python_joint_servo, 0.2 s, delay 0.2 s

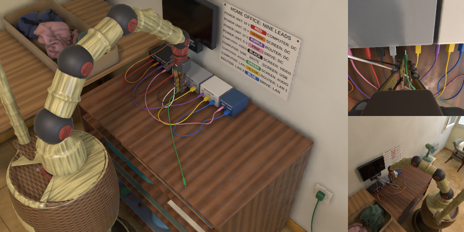R joints -9 39 29 67 0 46 9, 715 105 742, -1 -1 -100, -1 -100 1, 8. Torso joints 131. Base. Camera -301 -990 2063, 46 53 -71, 73 -68 -2
arm.servo_j([-0.153, 0.682, 0.499, 1.161, -0.007, 0.800, 0.163])
arm.gripper.move(0.008)
torso.move(0.131)
base.move(0.000, 0.000, 0.000)

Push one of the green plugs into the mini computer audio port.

arm.servo_j([-0.152, 0.698, 0.489, 1.142, -0.007, 0.812, 0.162])
arm.gripper.move(0.004)
